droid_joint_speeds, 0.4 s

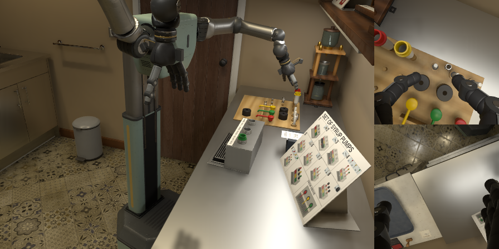R joints -10 140 6 94 -76 48 18, 449 -498 1320, 0 0 -100, 0 100 0, 126, tips 0 -75 145, 23 74 147, 0 74 147, -23 74 147. L joints 80 86 -85 99 -64 -24 -136, 531 608 1069, 41 30 -86, 59 -81 0, 43, tips 0 31 145, 23 -103 129, 0 -30 147, -23 -103 129. Torso joints 857. Base. Camera 966 -1146 1626, -50 74 -44, 82 57 3

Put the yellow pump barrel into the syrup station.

[0.00, 0.00, 0.00, -0.01, 0.00, 0.01, -0.01, 0.00, 0.000, 0.000, 0.000, 0.000, 0.000, 0.000, 0.000, 0.000, 0.000, 0.000, 0.000, 0.000, 0.21, -0.18, -0.38, -0.71, 0.15, 0.10, 0.00, 0.65, 0.000, 0.000, 0.000, 0.000, 0.000, 0.000, 0.000, 0.000, 0.000, 0.000, 0.000, 0.000, -0.002, 0.000, 0.000, 0.000]
